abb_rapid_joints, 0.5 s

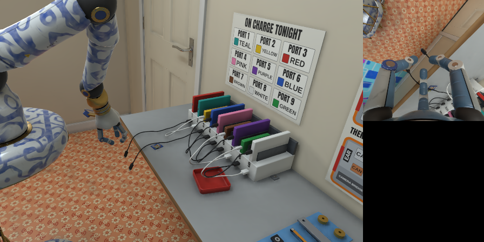R joints 26 55 43 140 -134 34 121, 402 111 801, 30 15 -94, 94 16 32, 27, tips 0 -22 147, 19 11 146, -19 11 147. Torso joints 577. Base. Camera 198 -784 1367, 42 77 -47, 89 -46 4
MoveAbsJ [26.4,54.9,42.8,140.0,-133.9,34.5,121.3], vmax, fine, tool0;
g_MoveTo 27.5;
Set_thumb [0.0,-22.0,146.5];
Set_index [18.6,10.8,146.4];
Set_middle [-18.7,11.0,146.9];
Set_torso [577.1];
Set_base [0.0,0.0,0.0];

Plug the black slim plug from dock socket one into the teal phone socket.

MoveAbsJ [35.1,64.3,40.5,136.1,-150.6,30.0,114.2], vmax, fine, tool0;
g_MoveTo 27.0;
Set_thumb [0.0,-21.0,146.5];
Set_index [19.3,11.4,146.4];
Set_middle [-18.8,11.1,146.8];
